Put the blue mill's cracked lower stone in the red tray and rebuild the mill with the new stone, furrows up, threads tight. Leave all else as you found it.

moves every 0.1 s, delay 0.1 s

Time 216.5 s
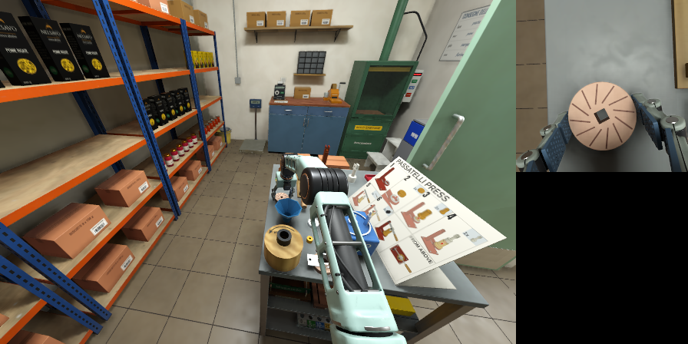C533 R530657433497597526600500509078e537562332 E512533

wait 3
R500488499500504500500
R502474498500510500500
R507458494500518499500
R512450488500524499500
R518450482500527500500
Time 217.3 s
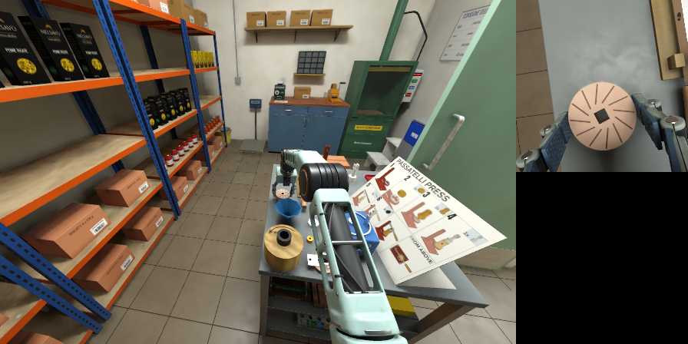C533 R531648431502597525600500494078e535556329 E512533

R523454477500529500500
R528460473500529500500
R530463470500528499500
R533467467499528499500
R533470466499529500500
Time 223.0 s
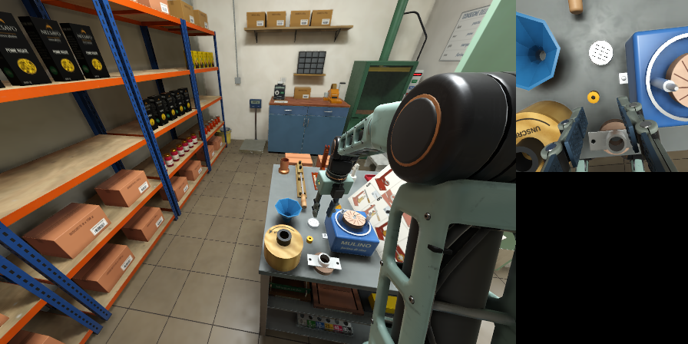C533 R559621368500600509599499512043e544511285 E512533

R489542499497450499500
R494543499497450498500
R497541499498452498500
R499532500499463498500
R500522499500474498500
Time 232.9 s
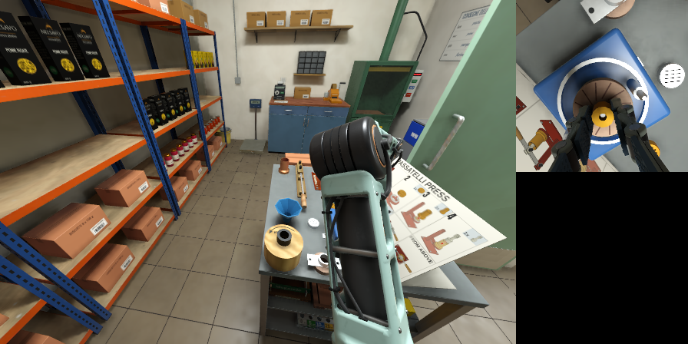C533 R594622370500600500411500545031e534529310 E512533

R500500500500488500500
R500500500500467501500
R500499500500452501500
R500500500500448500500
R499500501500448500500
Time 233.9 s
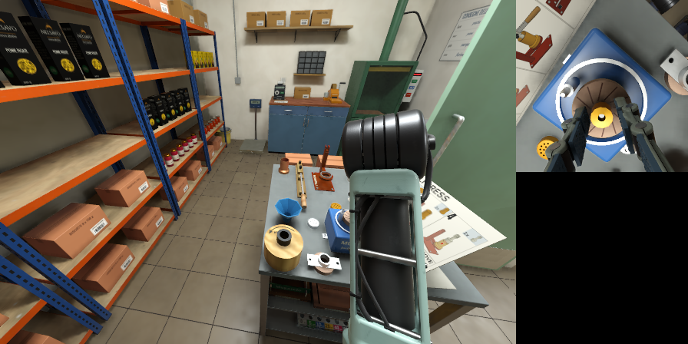C533 R594622370500600500441500420036e543524305 E512533

R500500500500447500500
R500500500501448500500
R500499500500448501500
R500500500500448501500
R500500500500447501500
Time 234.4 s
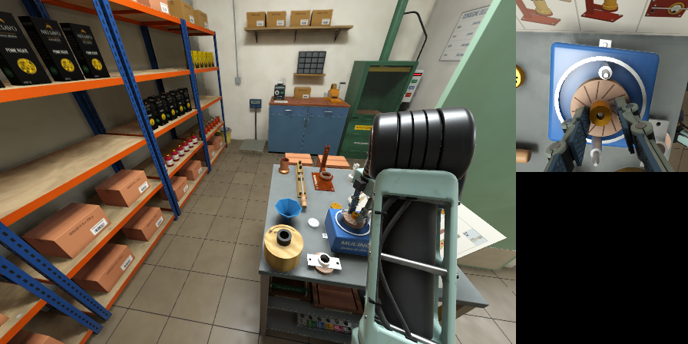C533 R594622370500600500534500406036e549521301 E512533

R500500500500447501500
R500499500500448500500
R500500500500448500500
R499500500500447501500
R500500500500447501500
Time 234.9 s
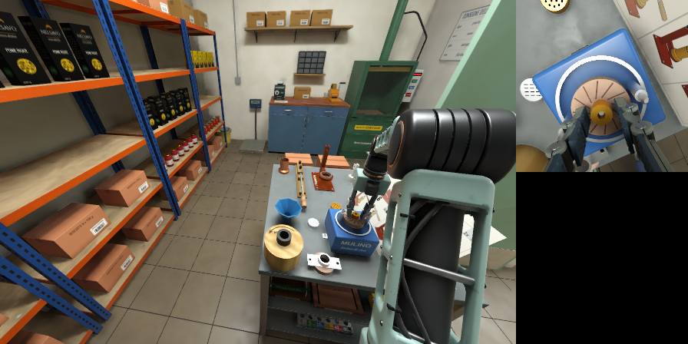C533 R594622370500600500597500476036e555520298 E512533

R500500500500448501500
R500500500500448500500
R500500500500448500500
R499500500500447501500e507500496
R500500500500448501500
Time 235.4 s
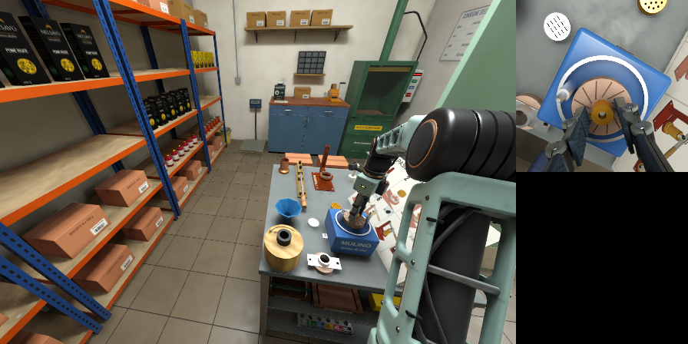C533 R594622370500600500574500568036e561520295 E512533

R500500500500448500500
R500500500500448500500
R500499500500448501500
R500500500500448501500
R500500500501448501500
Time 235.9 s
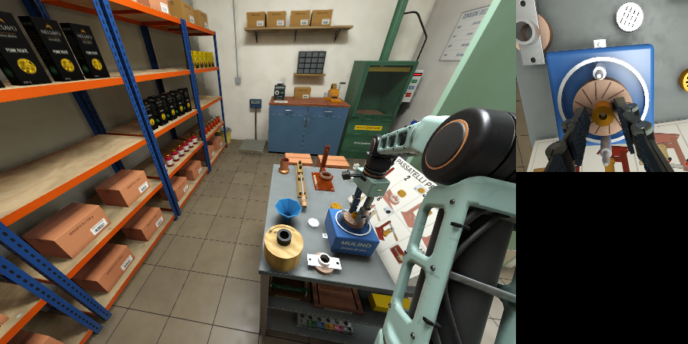C533 R594622370500600500485500599036e566520293 E512533

R499500500501448501500
R500500500500448500500
R500500500500459500500
R500500501500480500500
hold
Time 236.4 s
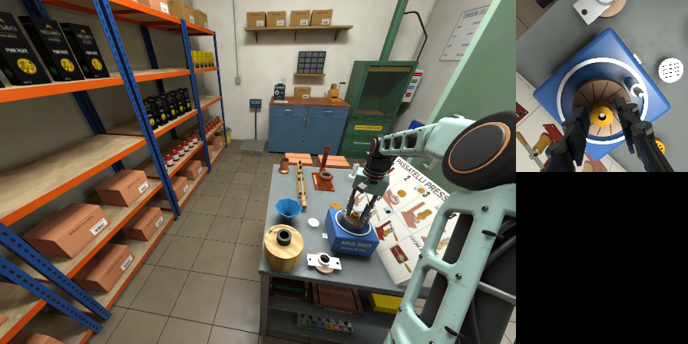C533 R594622370500600500412500548036e571521291 E512533

hold
R500500500500501500464
hold
hold
hold
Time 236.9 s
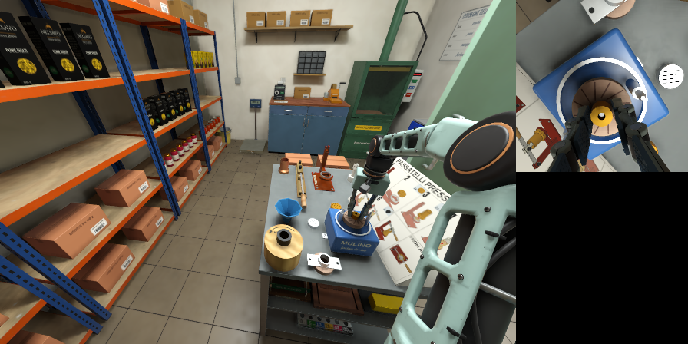C533 R594622370500600500410500544024e571521291 E512533

hold
hold
hold
hold
R500500500500512500500
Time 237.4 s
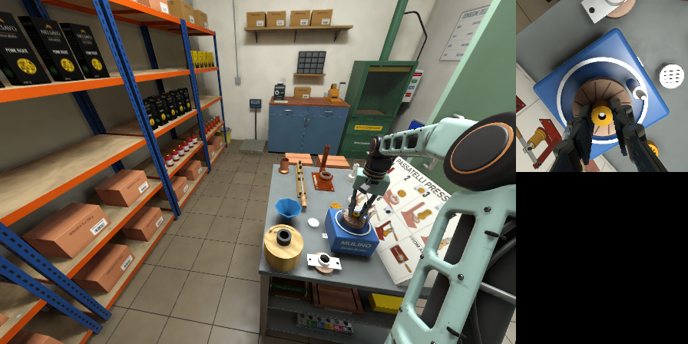C533 R594622370500600500410500544024e571521291 E512533

R500500500500532500500
R499500500500547500500
R500500500500552500500
R500500500500552500500
R500500500500552499500
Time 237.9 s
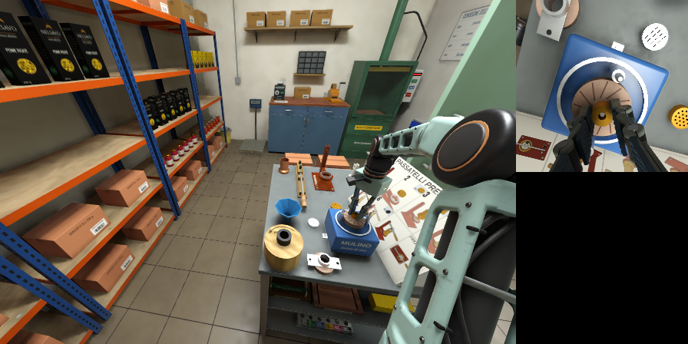C533 R594622370500600500461500592023e568521292 E512533

R500500499500552499500
R500500499499552499500
R500500499499552499500
R500500499499552499500
R500500499499553499500
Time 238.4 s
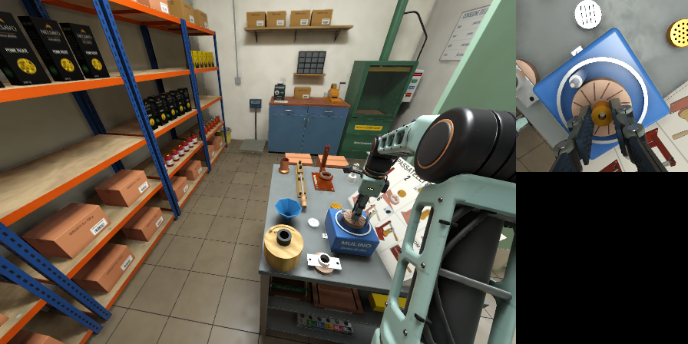C533 R594622370500600501554500584024e563520294 E512533

R499500499499553499500
R499500499499552499500
R499500499499552500500
R499500498499552500500e487502508
R499500498499553500500
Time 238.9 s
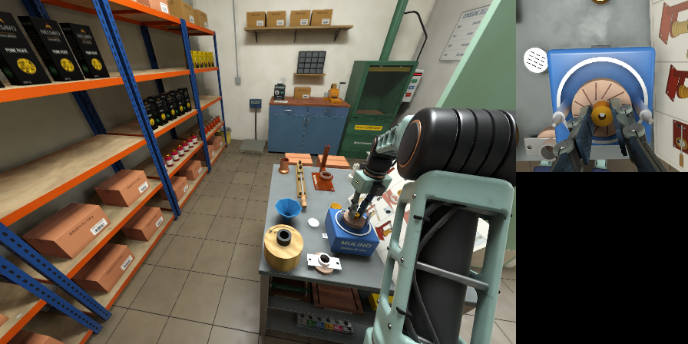C533 R594622370500600501600500501023e557520297 E512533

R499500498499552500500
R499500499498552500500
R499500499498552500500
R498500499499552500500
R498500499499552499500
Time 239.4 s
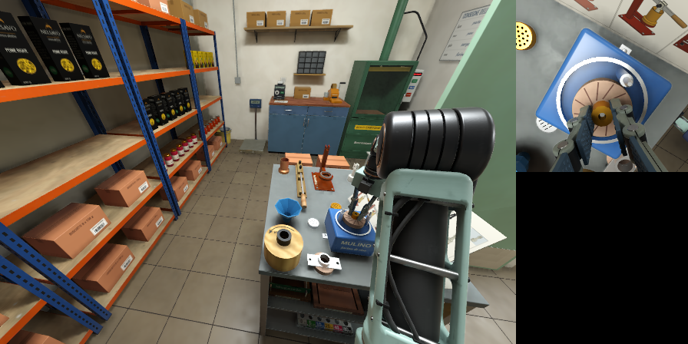C533 R594622370500600501556501417024e551521300 E512533

R498500499499552499500
R498500499499552500500
R498500499499553500500
R498500499499552500500
R498500499499552500500
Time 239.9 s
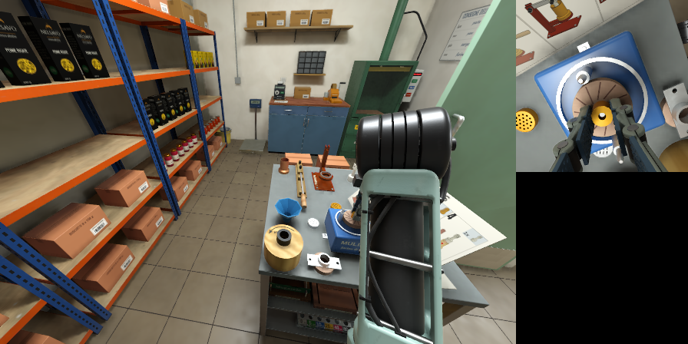C533 R594622370500600501462501407023e545522303 E512533

R498500500499552500500
R498500500499552500500
R498500500499552500500
R499500500499552500500
R499500500499552500500
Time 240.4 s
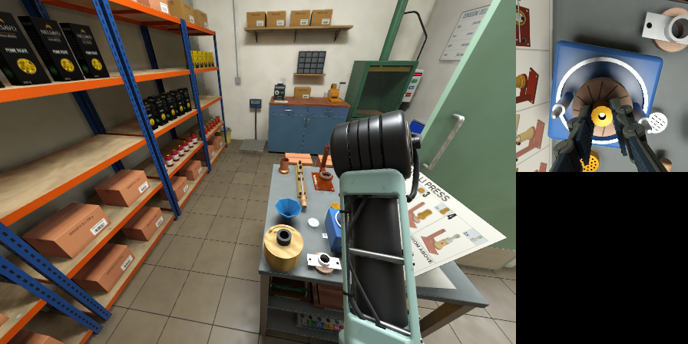C533 R594622370500600501402500480023e539525306 E512533

R499500500499552500500e485511512
R499500500499540500500
R499500500499520500500
hold
hold
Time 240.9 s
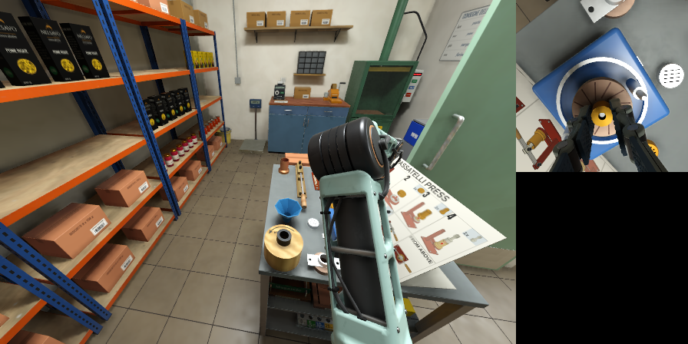C533 R594622370500600501411500545023e533529311 E512533

R499500500499500500512
hold
R500500500499499500500
hold
R501500499500496500500
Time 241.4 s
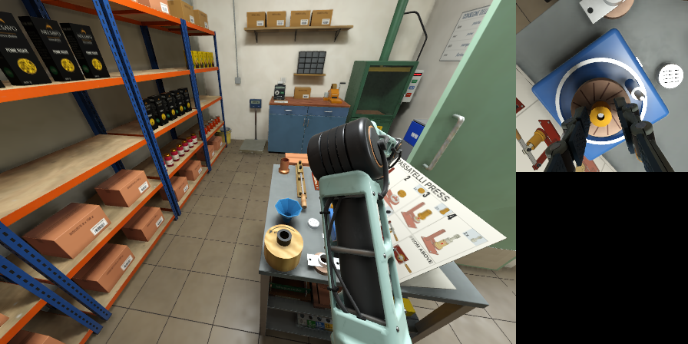C533 R593622370500600500410500544036e533529311 E512533

R500500499500478500500
R500500500500459500500
R500500500500449501500
R500500500500448501500
R500500500500447501500
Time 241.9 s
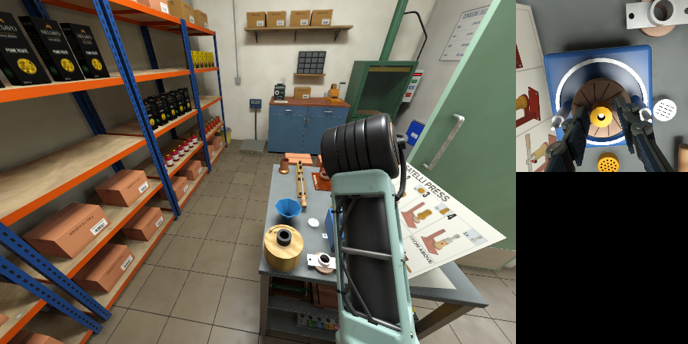C533 R594622370500600500401500485036e537527308 E512533

R500500500500448500500
R500500500500448500500
R500500500500448501500
R500500501500448501500
R500500500500448501500
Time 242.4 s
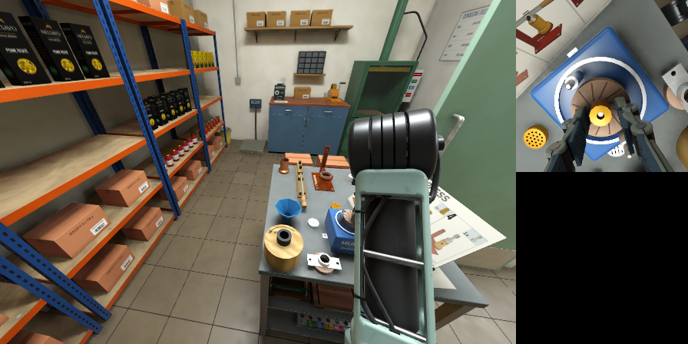C533 R594622370500600500457500410036e544523304 E512533

R500500500500447501500
R500499500500448501500
R500500500500448501500
R500500500500447500500
R500500500501448500500
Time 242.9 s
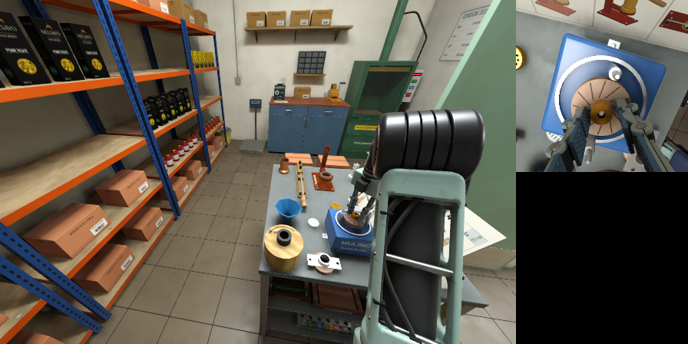C533 R594622370500600500552500414036e550521301 E512533

R499500500500448501500
R500500500500448501500
R500500500500448501500
R500500499500448500500e507499496
R500500500500447500500
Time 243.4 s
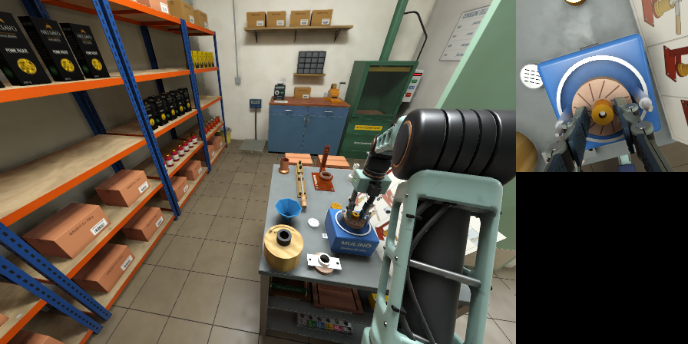C533 R594622370500600500600500495036e556520298 E512533

R500500500500447501500
R501500500500448501500
R500500500500448500500
R499500500500447500500
R500500500500447501500
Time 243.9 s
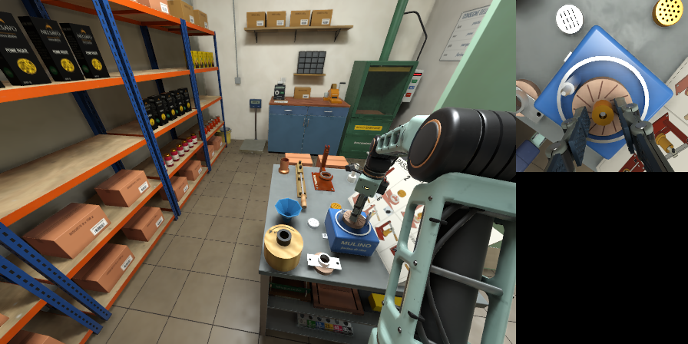C533 R594622370500600500559500581036e561520295 E512533

R501500500500448501500
R500500500500448501500
R499500500500448500500
R500500500501448500500
R500500500501448501500
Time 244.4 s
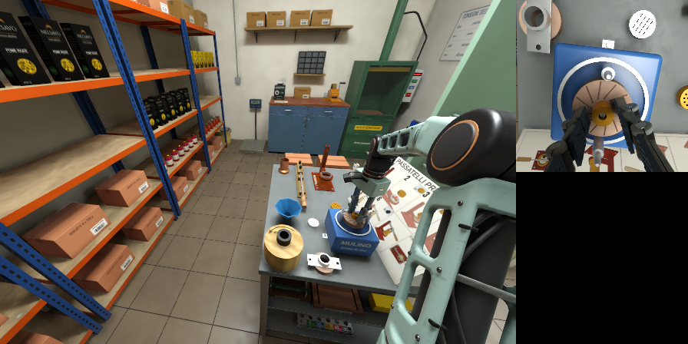C533 R594622370500600500465500594036e567520293 E512533

R500500500500448501500
R500500500500451500500
R500500500500470500500e503500499
R501500500500489500500
R500500501
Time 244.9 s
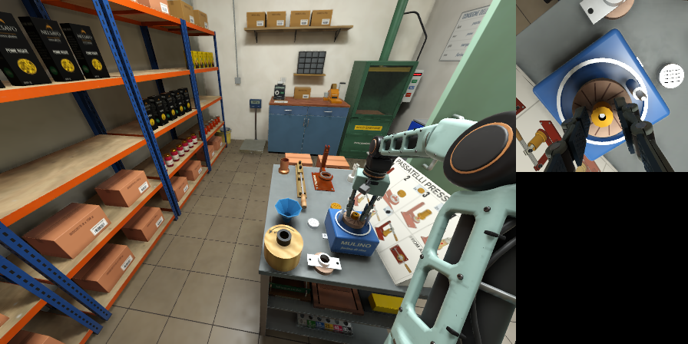C533 R594622370500600500410500545036e571521291 E512533

R500500500500501500464
hold
hold
hold
hold
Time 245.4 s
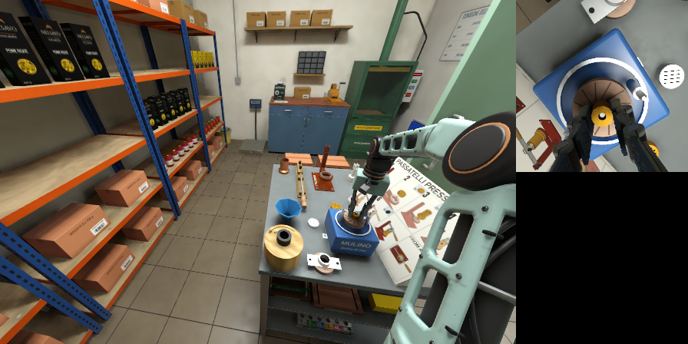C533 R594622370500600500411500545024e571521291 E512533

hold
R500500500500503500500
R500500500500522500500
R500500500500542500500
R500500500500552500500
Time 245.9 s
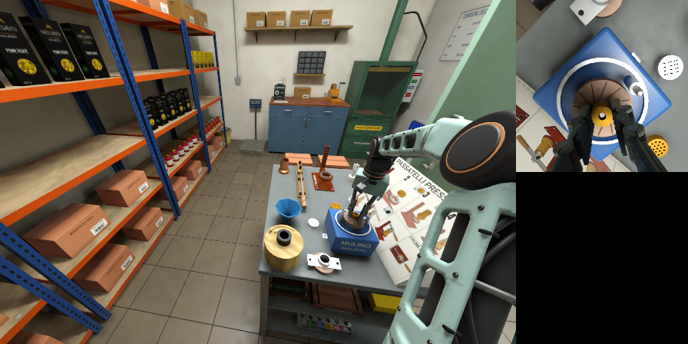C533 R594622370500600500423500563024e570521291 E512533

R500500500500554499500
R500500500500554499500
R500500500500553499500
R500500500499553499500
R500500499499553499500
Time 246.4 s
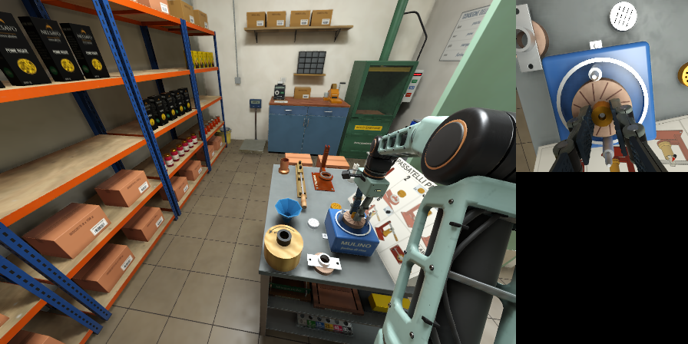C533 R594622370499600500511500599024e565520294 E512533

R500500499499554499500
R500500499499553499500
R500500499499554499500
R500500499499554499500
R500500498499554500500
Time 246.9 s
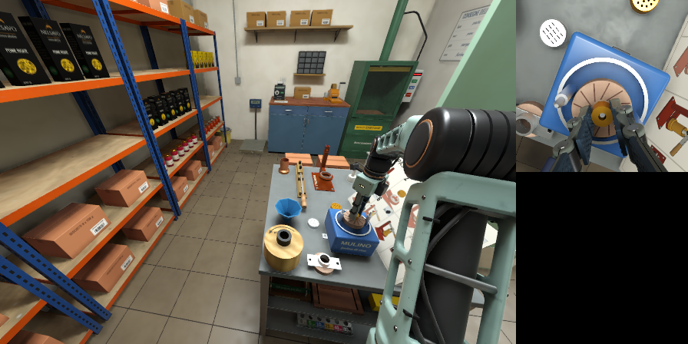C533 R594622370500600501590500544024e559520296 E512533

R499500498499553500500
R499500498498553500500
R499500498498554500500
R499500498499553500500
R499500498499553500500
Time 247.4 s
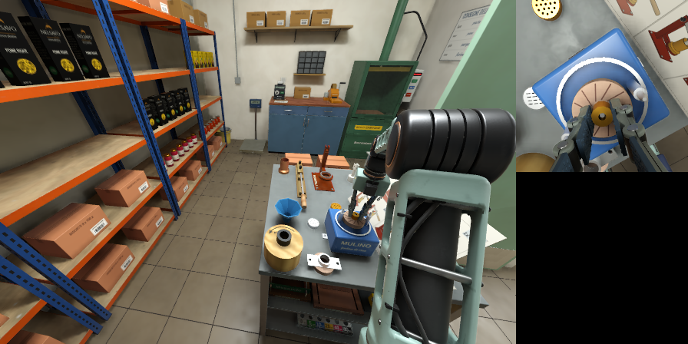C533 R594622370500600501585501448024e554521299 E512533

R498500498499554500500
R498500499499553500500
R498500499499553500500
R498500499499553500500e485506509
R498500499499553500500
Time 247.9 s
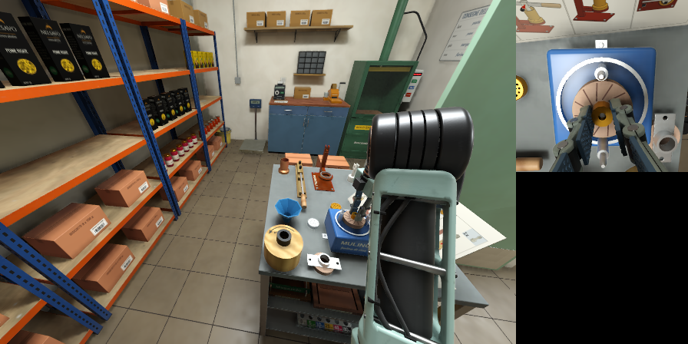C533 R594622370500600501502501400024e548522301 E512533

R498500500499554500500
R498500500499554500500
R498500500499551500500
R499500500499534500500
R500500499500514500500
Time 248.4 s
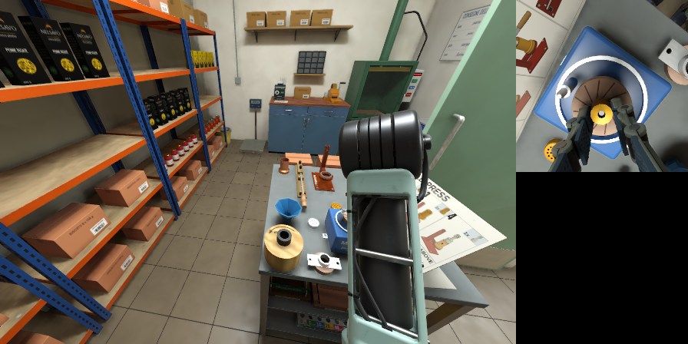C533 R594622370500600500422500438026e542524305 E512533

R500501498500504500500
hold
R500500498499501500511
hold
hold
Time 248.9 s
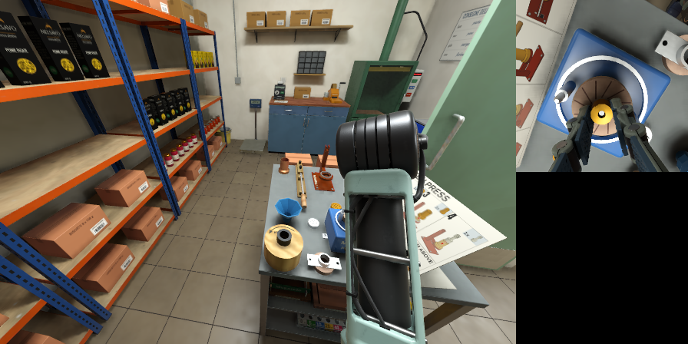C533 R594622370500600500418500442027e541525306 E512533

R499501500
hold
hold
hold
R501489500500499500500
R500477500500496500522
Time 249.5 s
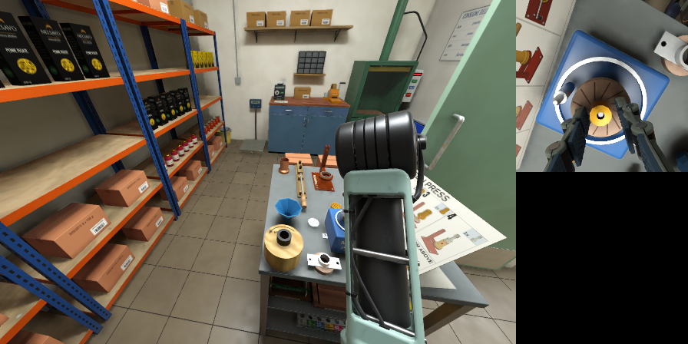C533 R593622370500600500418500443036e541525306 E512533

R500463500500485500500
R498455499500473500500
R494452495500468500500
R487457490500467500500
R477475482500467501500
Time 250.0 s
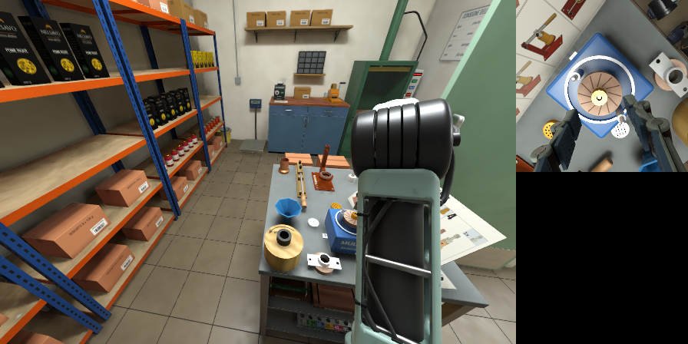C533 R592603369500600500442500418058e542519299 E512533

R469496474500468501500
R467515473499467500500
R469528475499467500500
R474536478499468501500
R476538479500468501500
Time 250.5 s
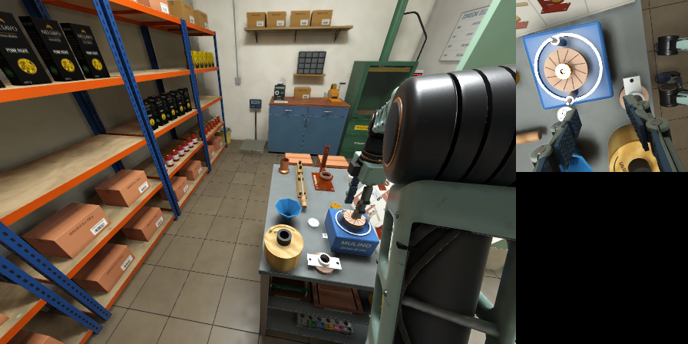C533 R578603357500600500501500400058e539509281 E512533

R477539481500468501500
R477541481499467500500
R480542483499467500500
R481542484500468501500
R484542486500470501500
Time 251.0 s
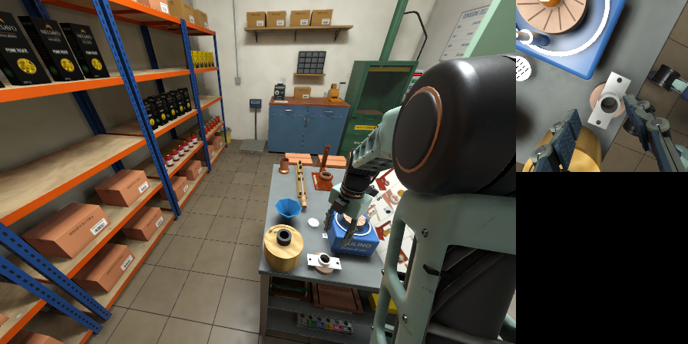C533 R565625346500600500559499419058e538508278 E512533

R487540489500472500500
R493531494500478500500
R498519498500486501500
R500509500
R500503500500498500500
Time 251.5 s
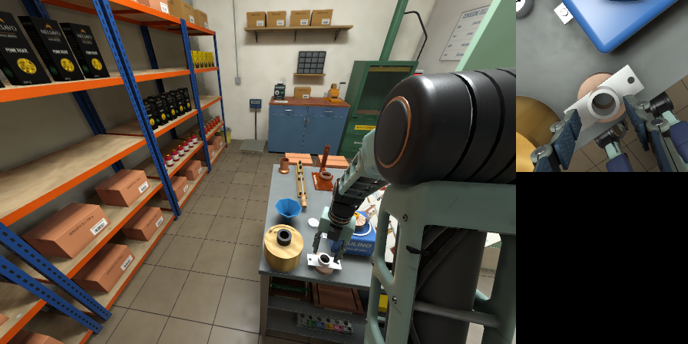C533 R560643341500600500588500453058e539511284 E512533

hold
hold
R501507500
R502514499
R502516499
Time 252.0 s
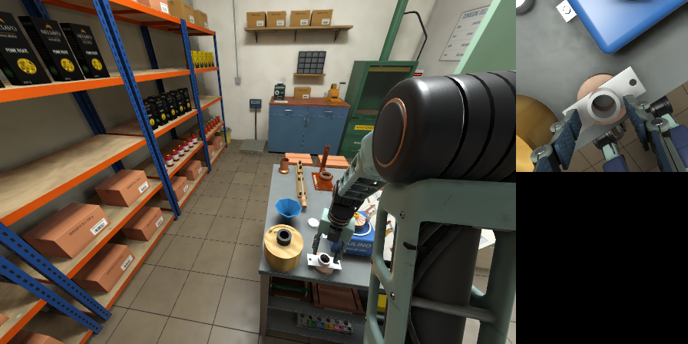C533 R560645342500600500589500455058e539511286 E512533

R501513499
R500507499
hold
hold
R500500500500500500460
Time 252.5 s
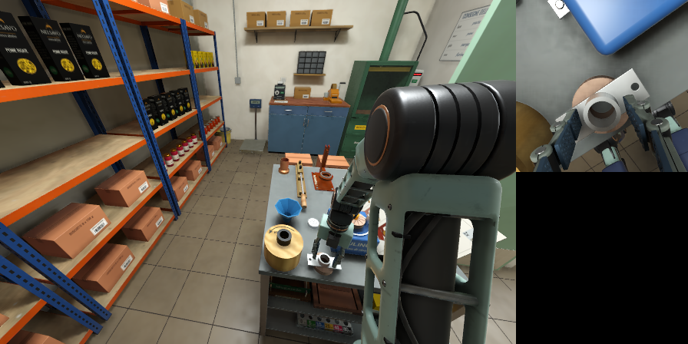C533 R560650341500600500589500454058e540513289 E512533

R500500500500500500460
R500500500500500500460
R500500500500500500460
R500500500500500500490
R500500500500500500490
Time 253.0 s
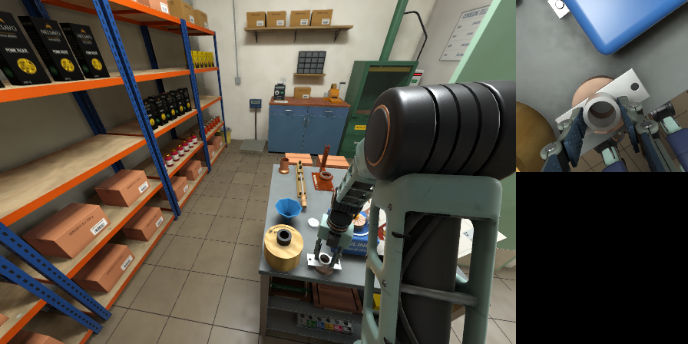C533 R560651341500600500589500454043e540513289 E512533

R500500500500500500490
hold
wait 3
R500489501
R500476501
R501461501
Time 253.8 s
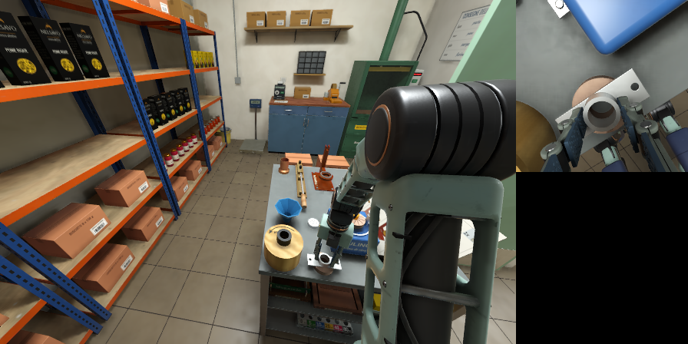C533 R560649341500600499589500454043e540513288 E512533

R501451501
R503446504
R507448507
R514452512
R520455517
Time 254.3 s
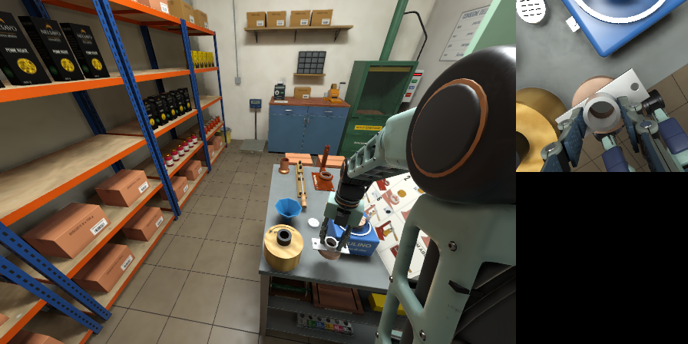C533 R562624342500600500589500454043e540506273 E512533

R525460522
R529465525
R533469527
R535474529501501500500
R536482531e509514533
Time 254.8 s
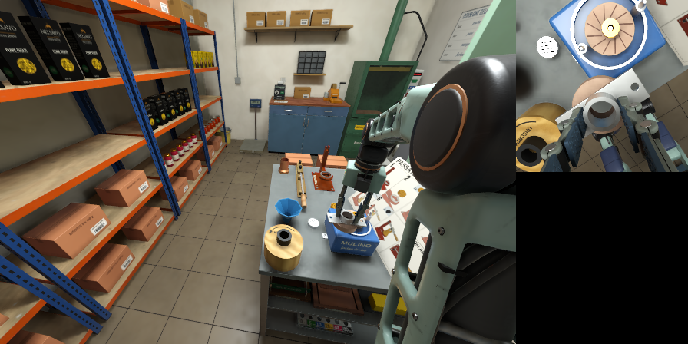C533 R576604354500600499589500455043e542508278 E512533

R537491531
R532507527
R524521520
R512524511
R504518504
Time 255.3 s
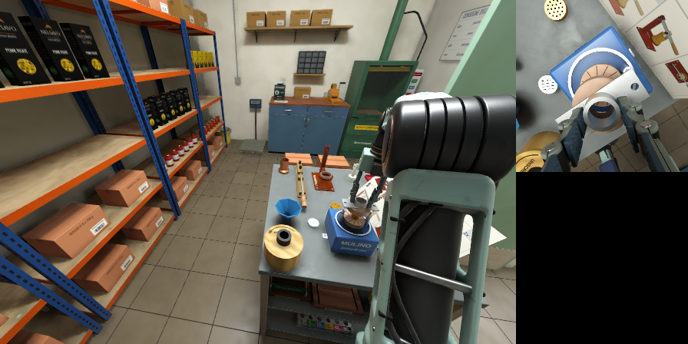C533 R593604369499600499589500454043e549518296 E512533

R499508499
hold
hold
R500498500
R500499500
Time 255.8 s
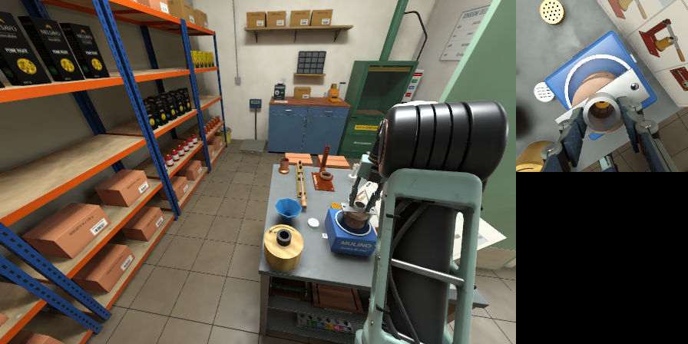C533 R594609370500600500589500454043e549519297 E512533

R500504500500499500500
R500509500
R500511500500499500500
R500509500
R500508500
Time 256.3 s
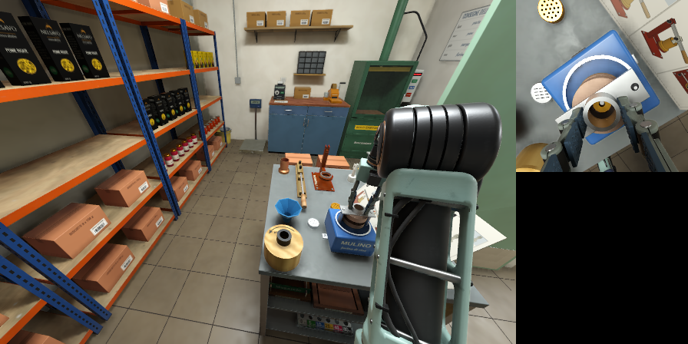C533 R594613370500600500589500455043e550520298 E512533

R500507500
R500504500
hold
R500501500
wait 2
R500500500
R500501500500500500512
hold
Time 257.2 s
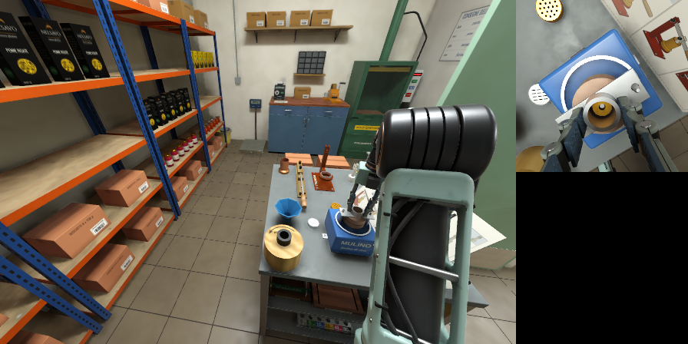C533 R594616370500600500590500455043e550520299 E512533

R500500500
hold
hold
hold
R500490500
